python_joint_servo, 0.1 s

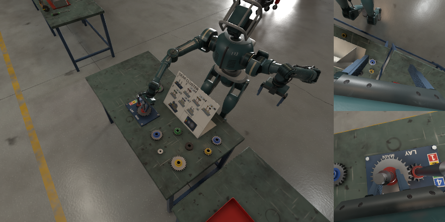R joints 84 20 -102 39 -100 51 34, 734 -255 66, 50 -7 -87, -13 -99 1, 34. L joints 168 71 -136 101 117 -115 26, 337 416 378, -1 -1 -100, 0 100 -1, 110. Torso joints 330. Base. Camera 1257 483 1213, -44 -42 -80, -68 73 -1
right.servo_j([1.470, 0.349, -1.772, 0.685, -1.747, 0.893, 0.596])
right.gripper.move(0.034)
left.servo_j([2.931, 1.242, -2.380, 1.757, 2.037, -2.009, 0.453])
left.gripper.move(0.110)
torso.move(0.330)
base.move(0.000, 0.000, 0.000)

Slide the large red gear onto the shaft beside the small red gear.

right.servo_j([1.461, 0.351, -1.776, 0.691, -1.758, 0.880, 0.610])
right.gripper.move(0.001)
left.servo_j([2.934, 1.246, -2.380, 1.760, 2.036, -2.012, 0.455])
